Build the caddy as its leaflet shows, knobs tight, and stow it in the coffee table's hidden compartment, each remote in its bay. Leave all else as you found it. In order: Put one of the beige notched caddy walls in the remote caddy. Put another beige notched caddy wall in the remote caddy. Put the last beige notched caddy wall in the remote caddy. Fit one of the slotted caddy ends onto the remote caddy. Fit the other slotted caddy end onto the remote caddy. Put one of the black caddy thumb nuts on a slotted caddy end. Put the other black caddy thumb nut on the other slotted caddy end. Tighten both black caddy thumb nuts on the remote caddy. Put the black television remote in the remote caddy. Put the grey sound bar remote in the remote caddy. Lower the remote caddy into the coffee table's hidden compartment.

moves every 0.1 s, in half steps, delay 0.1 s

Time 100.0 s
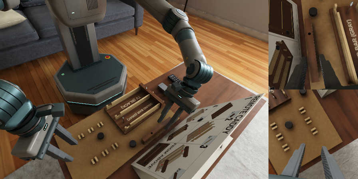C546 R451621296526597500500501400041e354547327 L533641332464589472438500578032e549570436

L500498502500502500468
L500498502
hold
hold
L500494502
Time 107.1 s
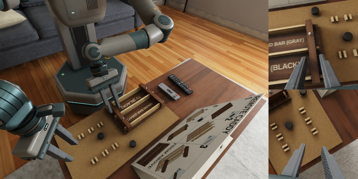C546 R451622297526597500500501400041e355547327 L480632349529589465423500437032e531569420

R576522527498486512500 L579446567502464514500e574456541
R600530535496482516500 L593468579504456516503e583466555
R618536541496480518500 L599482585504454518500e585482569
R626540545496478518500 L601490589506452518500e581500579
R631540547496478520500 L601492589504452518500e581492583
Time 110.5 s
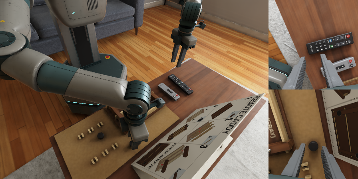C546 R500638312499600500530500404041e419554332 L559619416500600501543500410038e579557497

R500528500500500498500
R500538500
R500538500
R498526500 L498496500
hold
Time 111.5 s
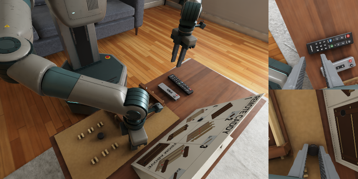C546 R501645312501600500530499404026e419558333 L559619416500600501543500410038e579557497

R498494500
R498476500
R498452502
R500418504
R500398512
R506406546
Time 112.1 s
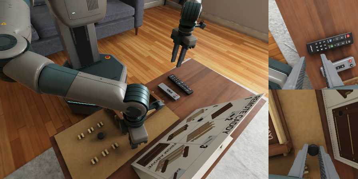C546 R501637313501600499530499405026e418552332 L559619415500600501543500410038e579557497

R513430584
R519462616
R523482632
R523492640
R524496642
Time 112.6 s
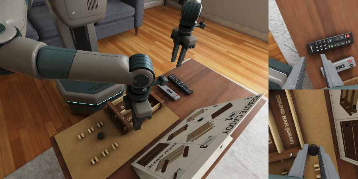C546 R504626330501600499530499405026e420548332 L559619416500600501543500410038e579557497

R524498642
R524498642 L498498500
R524498642
R524498642e558504531
R523498638
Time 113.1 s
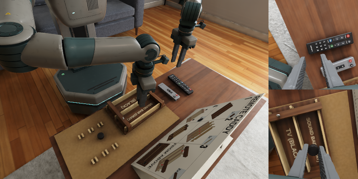C546 R509626355500600499530499404026e426549335 L559619415500600501543500410038e579557497

R521500632
R517506608
R513512582
R507510548
hold
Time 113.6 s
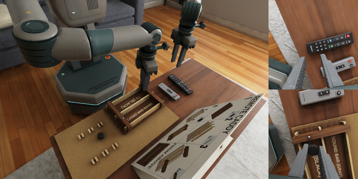C546 R513627378500600499530499405026e437550341 L559619416500600501543500410038e579557497

hold
hold
hold
R510500504502500500500
R520502508
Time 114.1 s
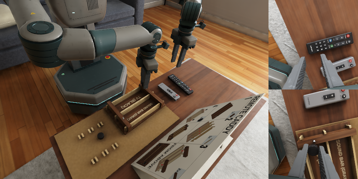C546 R514628381500600500530500404026e439551342 L558619415500600501543500410038e579557497

R522506508
R516508506
R508512502
R502512502
R500512500
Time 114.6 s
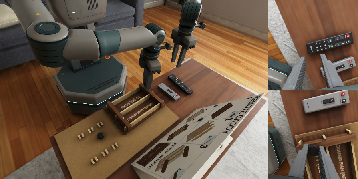C546 R517630382500600501530501404026e441552344 L559619415500600501543500410038e579557497

R498512502
hold
hold
hold
hold
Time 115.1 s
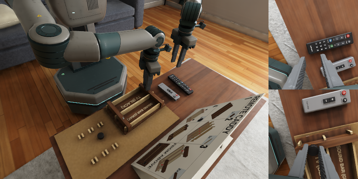C546 R517632382500600500530500404026e442554345 L558619415500600501543500410038e579557497

R500498502500500500514
hold
hold
hold
R498484498
R496462498
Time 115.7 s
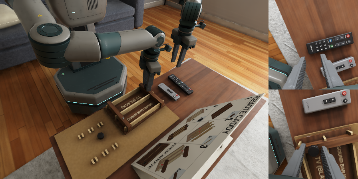C546 R518632382500600500530500404040e442553345 L559619416500600501543500410038e579557497

R482448480
R457448452
R433464419 L490498492
R417480397 L474502478
R407494387 L450504459
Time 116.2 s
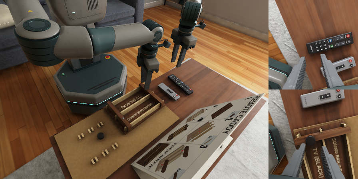C546 R513624377500600500530500404040e436549340 L558619415500600500543500410038e579557497

R403500383 L425508439
R401502381 L407512425
R401502379 L397514415
R401502379 L391514411
R401502379 L389512409e459522376
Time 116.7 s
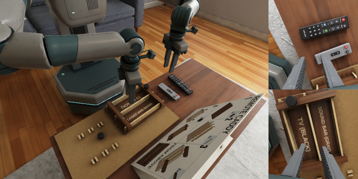C546 R495624354501600500530500404040e413548329 L545621404500600501543500410038e576561482

R401504381 L389512411e453520378
R401504381 L393512413e449516383
R405504385500494500500 L407512423
R413508393500486500500 L425508439
R431512417500474500500e438496495 L448506459
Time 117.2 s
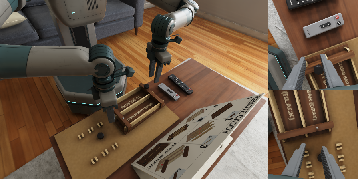C546 R474625329501600501531500405040e387547324 L523624386501600501543501410038e565565456

R457516450500462500500
R480518476498454500500 L486500490
R494520494498450500500
R498522500498448500500
R500522500500446502500
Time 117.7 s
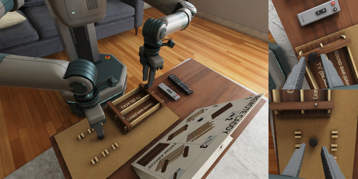C546 R467629320501600501552500415040e382547324 L518625382501600501543500410038e563566452

R500520500500446500500
R500520500500446500500
R498520502500448500500
R498520502498448500500
R500520502500448500500
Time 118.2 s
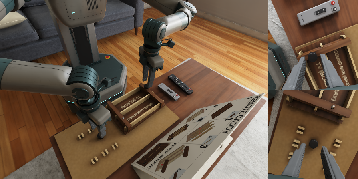C546 R466633320500600501581501441040e383549324 L517625382501600501543500410038e563566452

R500520502500448500500
R500518502500454500500
R500514502500462500500
R500508502500474500500
hold
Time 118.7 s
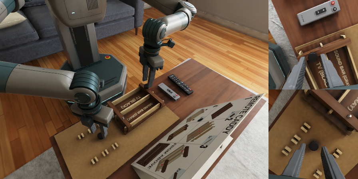C546 R466637320500600501595501469040e384551324 L517625382501600501543500410038e563566452

R500500500
hold
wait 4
L502498502
hold
hold
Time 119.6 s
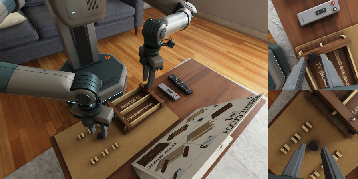C546 R466638320500600501596501473040e384551324 L518625382501600501543500410038e563566452

R502512504498500498500
R502526504
R502536506
R500534504498500500500
R500524502
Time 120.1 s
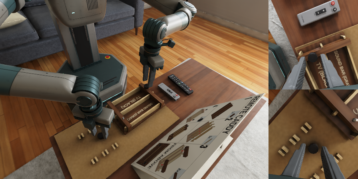C546 R467642320500600500596500473040e384553325 L518625382501600501543500410038e563566452

hold
R500504500
R500500502500500500460
hold
hold
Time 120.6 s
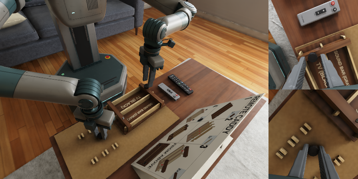C546 R467644321500600500596500473026e385554325 L518625382501600501543500410038e563566452

hold
R500494500
R500476500
R500452500e498474496
R500420502e494458494
R504400504500496500500e498444492
R518408514500484500500e514454496
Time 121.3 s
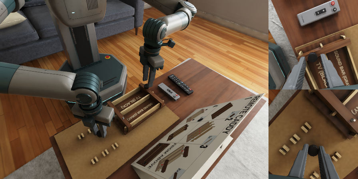C546 R467637321500600500596500473026e384551324 L518625382501600501543500410038e563566452

R534430520500470500500e532464498
R548458527500460500500e548480501
R556480531500454500500e560496505
R558490533500452500500e562502507
R558496533500452500500
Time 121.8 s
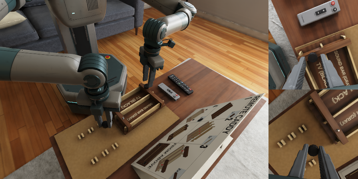C546 R476626325500600500600500498026e391544324 L518625382501600501543500410038e563566452

R556498533498452500500
R556500533500452500500
R556498531500452500500
R554498529500456500500
R544504526498464498500
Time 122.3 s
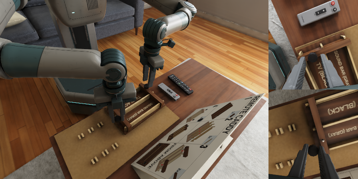C546 R486626330500600500596500527026e401545326 L518625382501600501543500410038e563566452

R534510520498472498500
R520510512
hold
hold
hold
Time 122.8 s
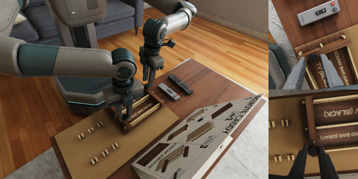C546 R491628333501600500591500541026e407546327 L518625382501600501543500410038e563566452

hold
R494502512502498500500 L498512502
R488504520502498502500 L498526502
R488508522 L498536504
R490510516 L498536504
R494510510 L498526502498500500500
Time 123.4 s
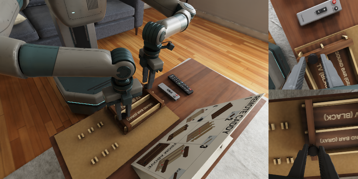C546 R490629336500600500591500542026e407546327 L518629382500600501543500410038e563568453

R498512504 L500514502
R498512502
R500512500
hold
hold
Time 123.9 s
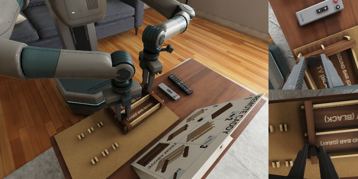C546 R490631336500600501591500542026e407548327 L518631382500600500543500410038e563569454

hold
hold
hold
L498500500500500500462
hold
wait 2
